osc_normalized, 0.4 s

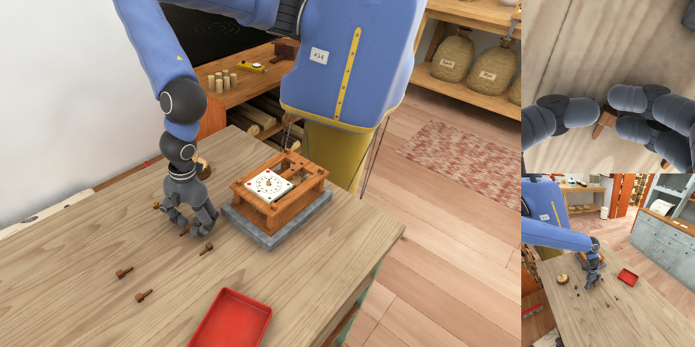R 789 -122 6, 0 0 -100, -15 99 0, 10, tips 0 -19 158, 15 9 157, -15 18 161. Base. Camera 1211 290 687, -67 -34 -65, -48 87 4

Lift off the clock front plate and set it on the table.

[-0.003, 0.002, 0.358, 0.000, 0.000, 0.000, 0.71, 0.000, -0.004, 0.001, 0.000, 0.042, 0.010, 0.000, 0.002, -0.006, 0.000, 0.000, 0.000]
